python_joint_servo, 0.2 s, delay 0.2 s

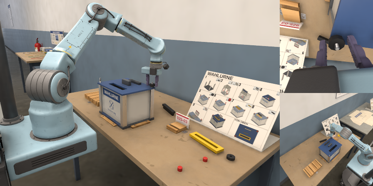R joints -38 50 -55 96 27 70 105, 598 39 1012, 0 0 -100, -39 92 0, 40. Torso joints 588. Camera -97 -738 1297, 58 76 -31, 80 -60 1
arm.servo_j([-0.659, 0.870, -0.958, 1.671, 0.464, 1.229, 1.836])
arm.gripper.move(0.040)
torso.move(0.588)

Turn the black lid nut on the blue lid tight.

arm.servo_j([-0.519, 0.779, -0.672, 1.618, 0.260, 1.114, 1.127])
